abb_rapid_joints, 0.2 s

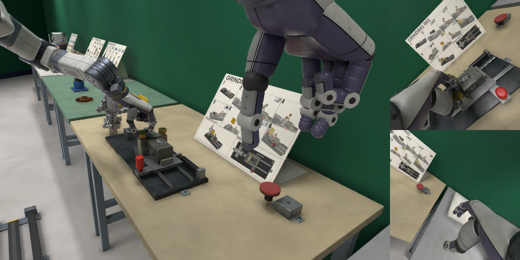R joints -17 117 18 120 91 -45 36, 500 -328 367, 0 0 -100, 98 17 0, 71, tips 15 4 124, 23 90 126, 6 90 125, -10 41 66, -22 39 59. L joints 21 65 -48 130 23 -72 69, 438 272 120, 0 0 -100, -99 -13 0, 20, tips 16 -30 124, 23 -65 125, 5 -64 125, -10 -40 60, -21 -40 54. Torso joints 779. Base. Camera 328 -535 466, 32 87 -38, 94 -33 4
T_ROB_R: MoveAbsJ [-16.5,116.7,17.6,119.7,90.8,-44.8,36.1], vmax, fine, tool0;
T_ROB_R: g_MoveTo 70.8;
T_ROB_R: Set_thumb [14.9,3.8,124.1];
T_ROB_R: Set_index [23.4,89.6,125.6];
T_ROB_R: Set_middle [6.4,89.6,125.4];
T_ROB_R: Set_ring [-9.9,40.7,65.7];
T_ROB_R: Set_little [-21.7,39.5,59.4];
T_ROB_L: MoveAbsJ [21.0,65.5,-47.9,130.3,22.6,-71.7,69.3], vmax, fine, tool0;
T_ROB_L: g_MoveTo 19.6;
T_ROB_L: Set_thumb [16.3,-29.9,124.0];
T_ROB_L: Set_index [23.4,-64.8,124.6];
T_ROB_L: Set_middle [5.3,-64.2,124.8];
T_ROB_L: Set_ring [-9.7,-40.4,60.5];
T_ROB_L: Set_little [-21.2,-39.8,54.4];
Set_torso [779.0];
Set_base [0.0,0.0,0.0];

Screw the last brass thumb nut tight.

T_ROB_R: MoveAbsJ [-16.6,116.7,17.6,119.7,90.8,-44.8,36.1], vmax, fine, tool0;
T_ROB_R: g_MoveTo 71.0;
T_ROB_R: Set_thumb [14.8,4.0,124.2];
T_ROB_R: Set_index [23.5,89.4,125.6];
T_ROB_R: Set_middle [6.5,89.5,125.4];
T_ROB_R: Set_ring [-9.9,40.8,65.3];
T_ROB_R: Set_little [-21.5,39.5,59.4];
T_ROB_L: MoveAbsJ [21.0,65.5,-47.8,130.2,22.7,-71.6,69.4], vmax, fine, tool0;
T_ROB_L: g_MoveTo 4.7;
T_ROB_L: Set_thumb [14.8,-45.4,119.1];
T_ROB_L: Set_index [22.4,-58.3,123.1];
T_ROB_L: Set_middle [6.4,-57.8,122.3];
T_ROB_L: Set_ring [-9.8,-40.9,57.9];
T_ROB_L: Set_little [-21.1,-40.3,53.2];
Set_base [0.0,-0.1,0.0];
